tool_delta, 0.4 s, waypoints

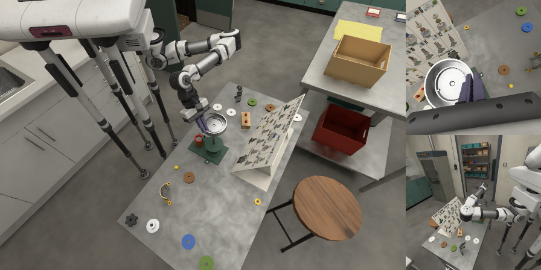R -24 657 455, 35 86 -37, -73 0 -68, 4. Base. Camera 928, -4 84 54, 100 5 0

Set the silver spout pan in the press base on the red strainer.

R455500576501500500496 B500500500
